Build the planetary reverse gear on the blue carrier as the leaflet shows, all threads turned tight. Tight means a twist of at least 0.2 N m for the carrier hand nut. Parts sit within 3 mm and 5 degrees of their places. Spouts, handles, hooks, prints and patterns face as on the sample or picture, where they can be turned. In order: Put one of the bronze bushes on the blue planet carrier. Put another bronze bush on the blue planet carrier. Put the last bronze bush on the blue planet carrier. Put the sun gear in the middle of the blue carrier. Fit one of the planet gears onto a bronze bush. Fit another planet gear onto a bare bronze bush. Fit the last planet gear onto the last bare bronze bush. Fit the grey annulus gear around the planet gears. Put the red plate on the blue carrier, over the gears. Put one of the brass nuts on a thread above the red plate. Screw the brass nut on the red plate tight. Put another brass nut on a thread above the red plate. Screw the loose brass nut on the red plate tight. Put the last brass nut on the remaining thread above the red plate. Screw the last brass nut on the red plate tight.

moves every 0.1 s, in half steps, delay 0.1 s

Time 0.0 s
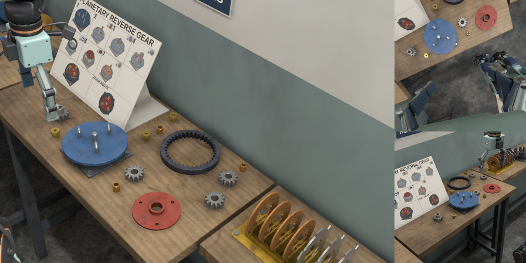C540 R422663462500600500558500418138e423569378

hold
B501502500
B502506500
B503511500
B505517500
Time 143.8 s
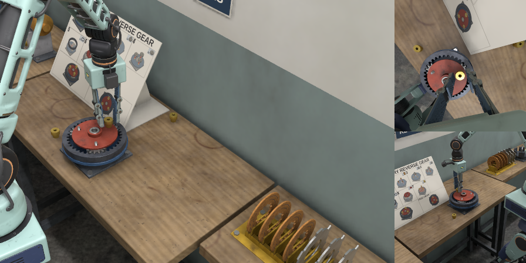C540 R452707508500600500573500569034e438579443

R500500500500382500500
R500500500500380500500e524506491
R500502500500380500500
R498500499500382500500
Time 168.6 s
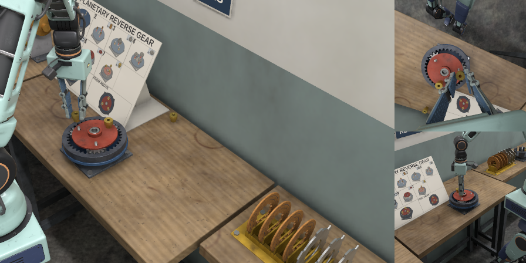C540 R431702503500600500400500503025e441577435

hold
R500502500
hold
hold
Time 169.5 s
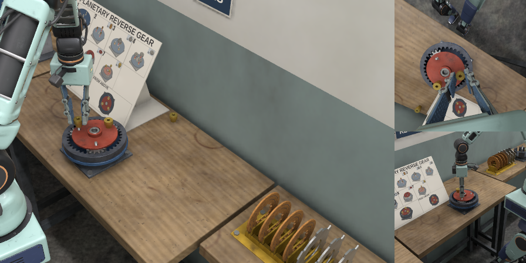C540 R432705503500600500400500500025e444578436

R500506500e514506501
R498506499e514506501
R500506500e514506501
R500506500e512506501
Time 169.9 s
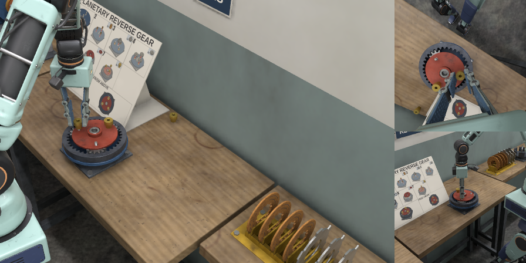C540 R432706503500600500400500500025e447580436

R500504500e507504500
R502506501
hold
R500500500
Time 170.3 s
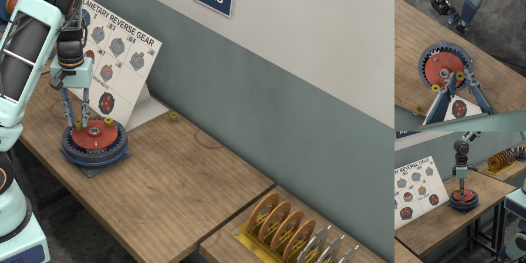C540 R432706503500600500400500500025e448580437

hold
hold
hold
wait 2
R502500501500550500500
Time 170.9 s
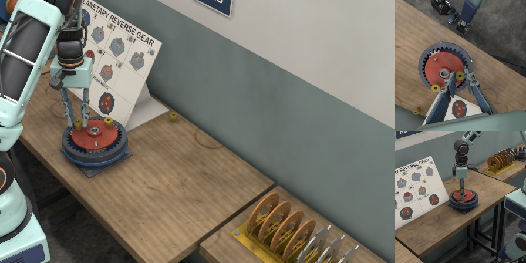C540 R432706503500600500400500500025e448580436

R502500501500598500500
R502500501501618498500
R502500501501618498500
R502500501500618500500
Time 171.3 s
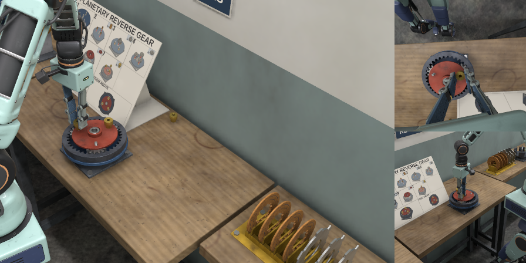C540 R432706503500600500431500572025e440578437

R502500501500620500500
R502500501501620498500
R502500501498618499500
R503500500498618499500
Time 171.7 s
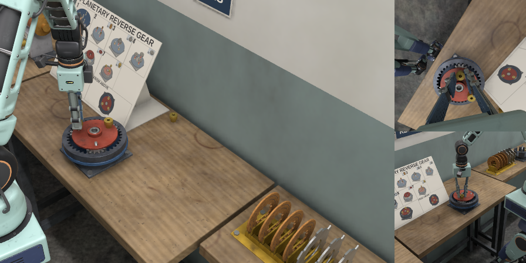C540 R431706503499600500513500599025e434576439

R503500500501620498500
R503500500498618499500
R503500500498620499500
R503500500498620499500
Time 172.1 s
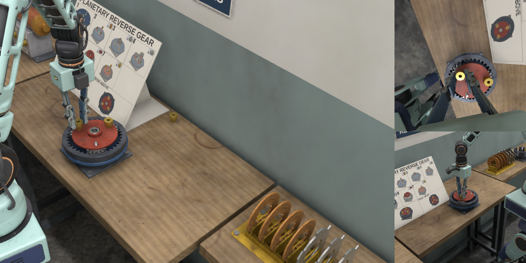C540 R432706503500600500586500551025e428575440

R503500500500618500500
R503500500498618499500
R503500500498618499500
R501500498500618500500
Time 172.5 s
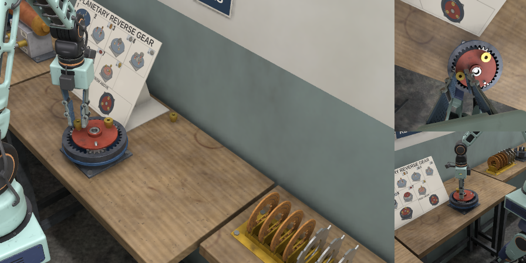C540 R432706503500600500593500464025e423575441

R501500498501618498500
R501500498498618499500
R501500498500618500500
R501500498500620500500
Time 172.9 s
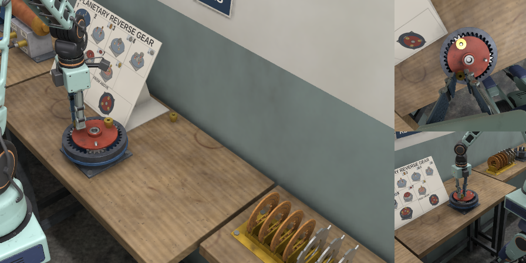C540 R432706503500600500520501402025e418574441

R501500498498620499500
R501500498498618499500
R501500498500612500510
R501500498498568499509
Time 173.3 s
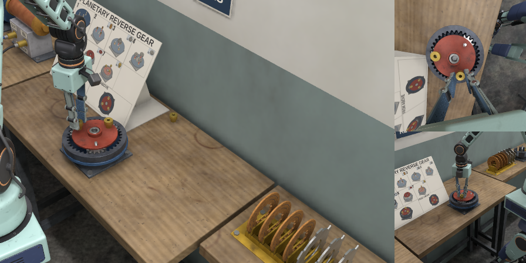C540 R432706503500600501446500416025e414575442

R500500500498524499500
hold
R500502500500490500500
R500500500500448500500
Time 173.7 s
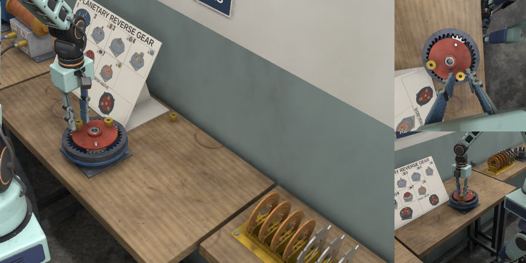C540 R432706503500600500439500420034e413575443

R500500500500406500500
R502500501500386500500
R500500500500382500500
R500500500500380500500
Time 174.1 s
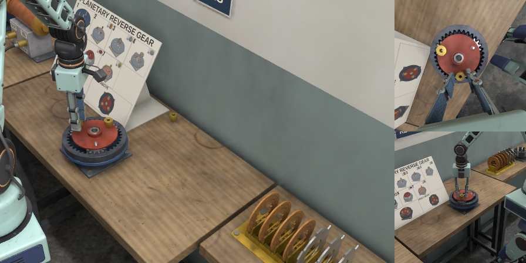C540 R432706503500600500514500401034e417574442

R500500500500382500500
R500500500499382502500
R500500500499380502500
R500500500500380500500
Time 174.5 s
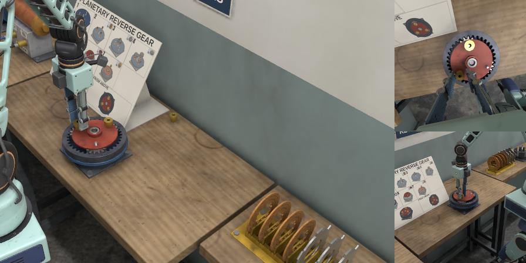C540 R432706503500600500591500459034e423575441

R499500502500382500500e514500498
R498500499500382500500
R500500500500380500500
R500500500500382500500
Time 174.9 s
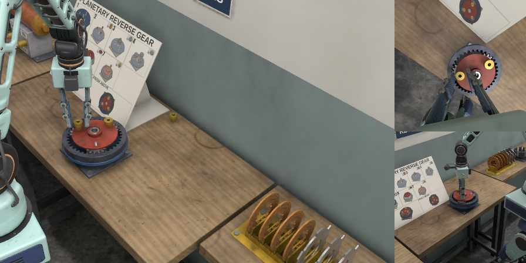C540 R432706503500600500593500536034e426575440

R500500500500384500500
R500500500500382500500
R500500500500382500500
R500500500500382500500
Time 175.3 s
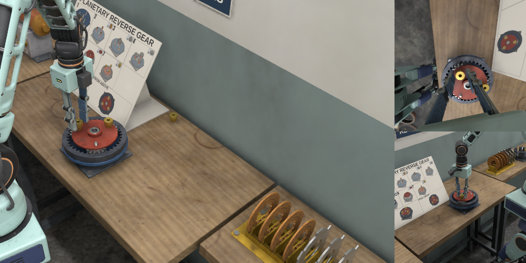C540 R432706503500600500531500595034e432575439

R500500500500380500500
R500500500500380500500
R500500500500382500500
R500502500500382500500
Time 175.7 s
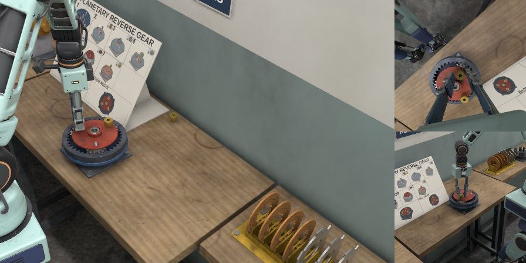C540 R432706503500600500444500583034e439577438

R500502500500392500500
R501500498500430500500
hold
hold
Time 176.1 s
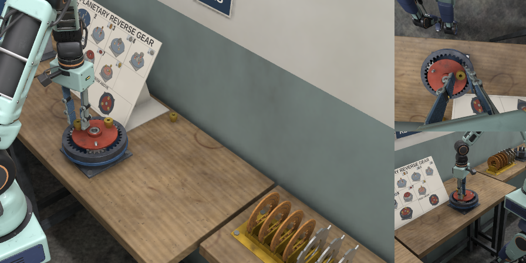C540 R432706503500600500410500544034e444579437

hold
R499500502500500500481
hold
R500500500
hold
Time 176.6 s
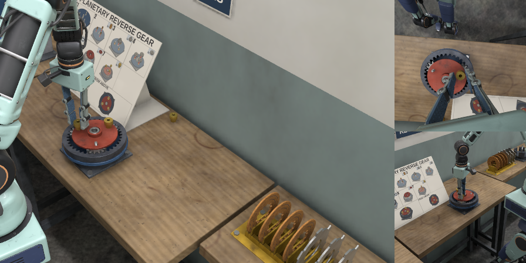C540 R432706503500600501410500544025e444579437

hold
hold
R501500498500508500500
R501500498500550500500
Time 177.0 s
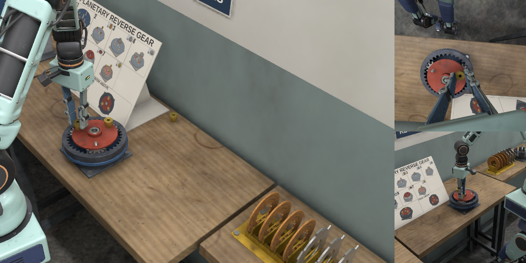C540 R432706503500600501410500545025e443578437

R501500498499596502500
R501500498500616500500
R501500498500620500500
R501500498500620500500
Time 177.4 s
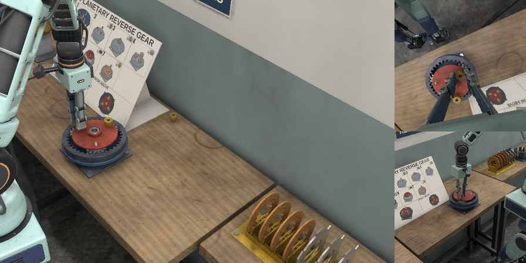C540 R432706503500600500459500591025e437577438

R501500498500620500500
R500500500500618500500
R500500500500620500500
R500500500500620500500
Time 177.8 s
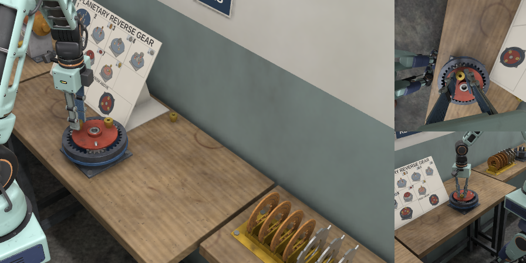C540 R432706503500600500546500589025e431575439

R500500500500620500500
R500500500500618500500
R500500500500618500500
R502500501500620500500
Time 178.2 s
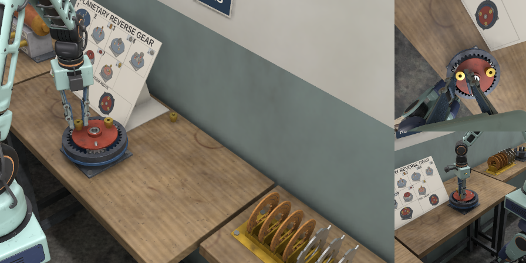C540 R432706503500600500598500519025e425575440

R502500501500618500500
R502500501500618500500
R502500501500620500500
R502500501500620500500
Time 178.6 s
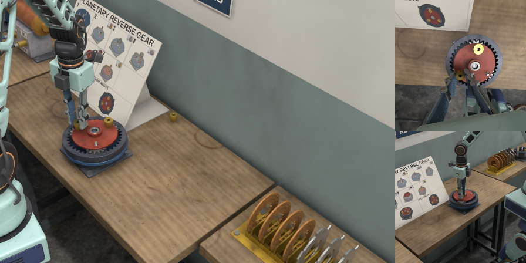C540 R432706503500600500568500427025e420574441

R502500501500618500500
R503500500500618500500
R503500500500620500500
R503500500500618500500
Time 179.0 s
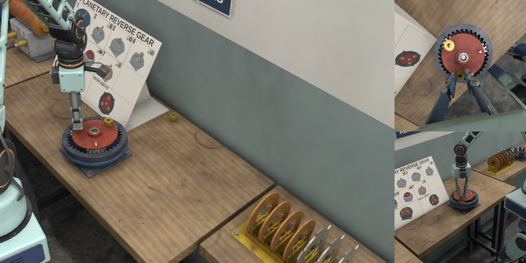C540 R432707503499600500485500401025e416575442

R503500500498610499510
R503500500498570499509
R501500498500526500500
hold
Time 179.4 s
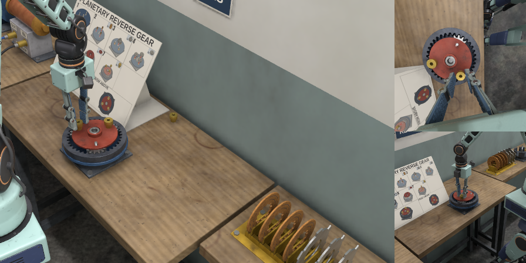C540 R432706503500600500437500422034e413575443

R500500500501492498500
R499500502500450500500
R499500502500404500500
R500500500500384500500
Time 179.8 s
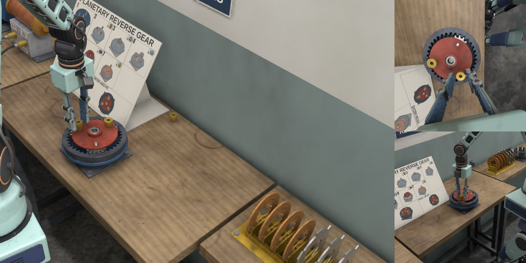C540 R432706503500600500458500409034e415575443

R500500500500382500500
R500500500500380500500
R500500500500380500500e515500496
R500500497500382500500
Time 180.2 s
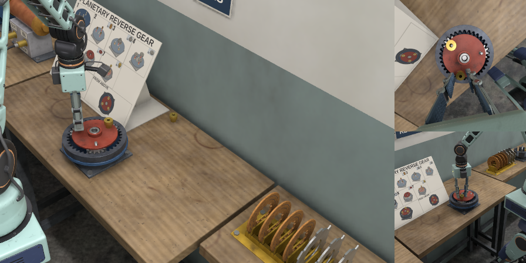C540 R432706503500600500546500411034e419574442

R498500499500382500500
R500500500500382500500
R500502500500380500500
R500502500500382500500
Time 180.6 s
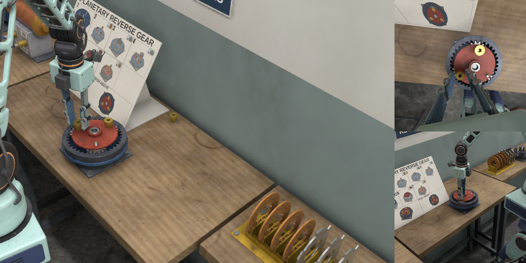C540 R432706503500600500598500479034e424575440

R500500500500382500500
R500500500498380499500
R500500500498380499500
R500500500499380502500
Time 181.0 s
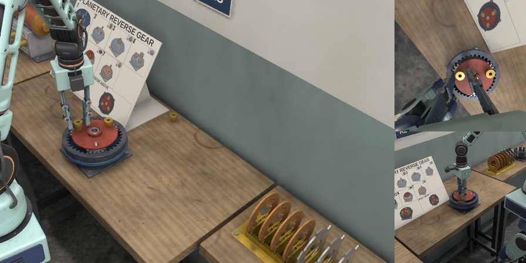C540 R432707503501600500577500564034e429575440

R500500500499382502500
R500500500500380500500
R500500500502382501500
R500500500500382500500
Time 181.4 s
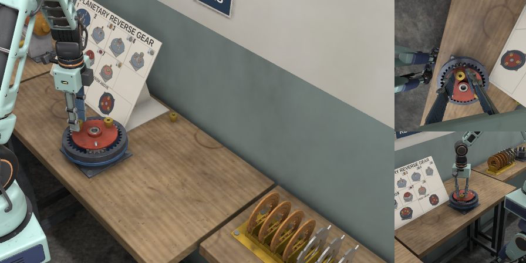C540 R432707503500600500497500600034e436576438

R500500500500382500500
R500500500500382500500
R501500498500390500500
R500500500500430500500
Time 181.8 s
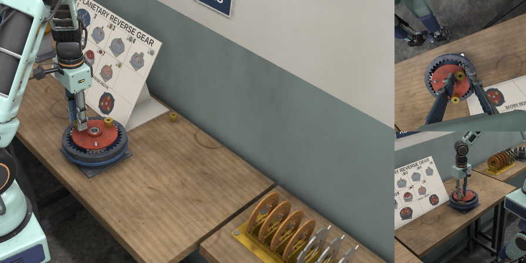C540 R432706503500600500421500561034e443578437

hold
hold
hold
R500500500499500502481
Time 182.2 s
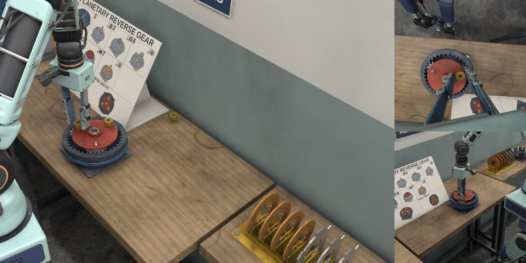C540 R432706503500600500410500544034e444579437

hold
R500500500500500500500
hold
hold
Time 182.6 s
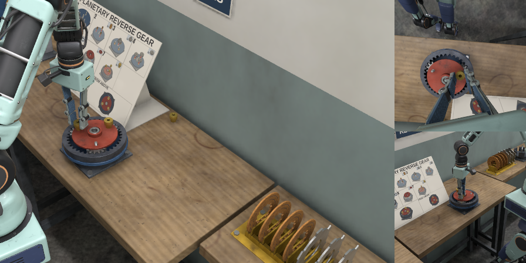C540 R432706503500600500410500544025e444579437

hold
R501500498500528500500
R501502498500574500500
R501502498500608500500
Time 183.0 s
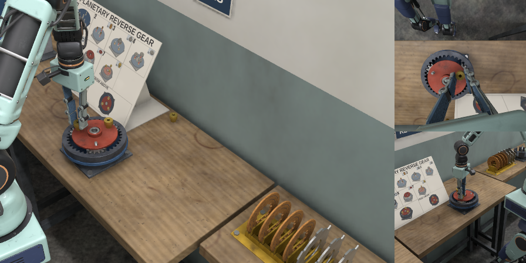C540 R432706503500600500424500565025e442578437

R501502498500618500500
R501502498500620500500
R501502498500620500500
R501502498498620499500
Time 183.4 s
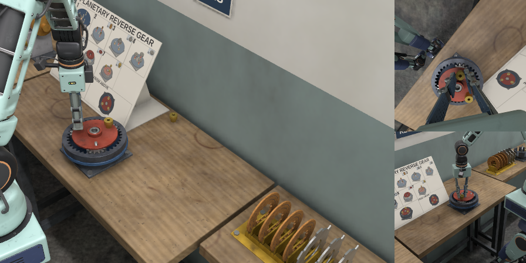C540 R432707503500600500504500600025e435576439

R501502498498620499500
R501502498500618500500
R501502498498618499500
R501502498498618499500
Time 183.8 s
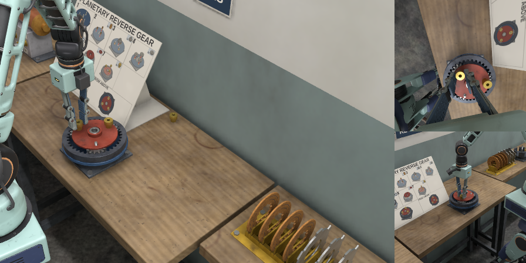C540 R432707503500600500580500560025e429575440

R501502498500620500500
R501502498500620500500
R501502498498618499500
R501502498498620499500
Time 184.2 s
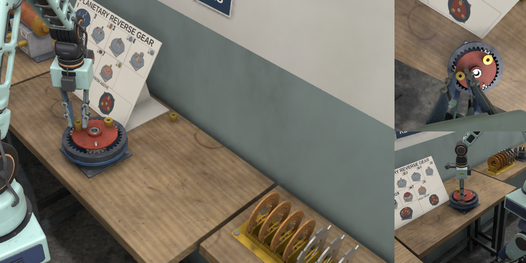C540 R432707503500600500597500475025e424575441

R501502498500620500500
R501502498500618500500
R501502498500618500500
R501502498500618500500
